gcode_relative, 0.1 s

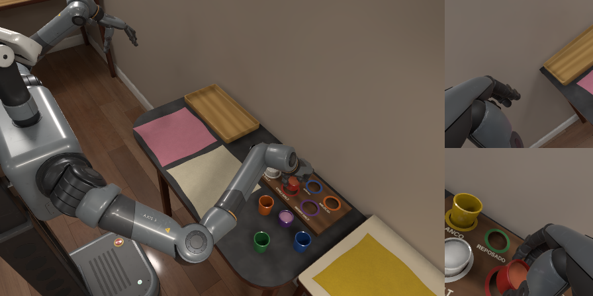R 702 -361 70, 0 1 -100, 99 -11 0, 41, tips 17 17 123, 26 74 125, 6 75 125, -13 42 57. L 446 411 272, 0 0 -100, -100 0 0, 96, tips 17 13 122, 29 -106 123, 6 -107 125, -18 -107 121. Base. Camera 78 -755 965, 42 53 -74, 82 -58 4

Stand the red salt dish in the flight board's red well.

T1 G91 G1 X-1.0 Y0.7 Z-5.4 A0.0 B0.0 C0.0 S26.1
